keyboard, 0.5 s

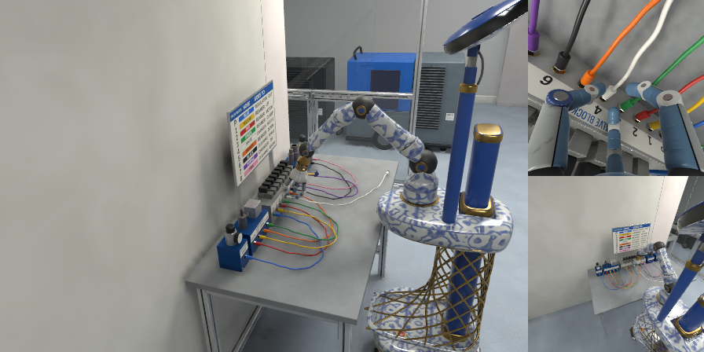R 76 1029 1835, -27 96 12, -23 6 -97, 34, tips 0 -24 147, 20 12 147, -26 11 147. Base. Camera 1928, -3 45 89, 100 7 0

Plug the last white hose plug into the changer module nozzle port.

> d86 r30 w35 k3 e18 l4 x1 middle 6 1 0
